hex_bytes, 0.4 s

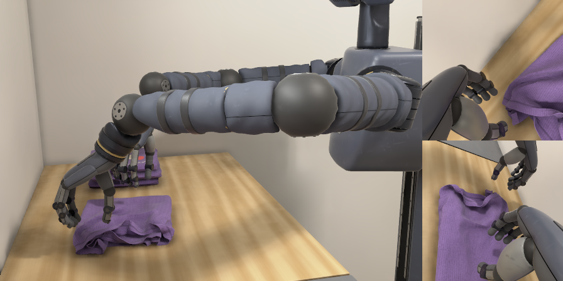R -166 336 1058, 1 100 -3, -42 -2 -91, 45, tips 15 17 124, 21 77 125, 4 77 125, -13 78 122, -28 79 109. L -234 350 862, 4 100 0, 100 -4 -8, 43, tips 15 -18 124, 21 -76 126, 4 -76 125, -12 -77 121, -27 -78 110. Base. Camera 1226, 0 23 97, 100 2 0

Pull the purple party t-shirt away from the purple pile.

A009E07E878B87CA7686580080080080080080080080080080080080080080080081B7CA7F282E80776D8BA800800800800800800800800800800800800800800800800800800
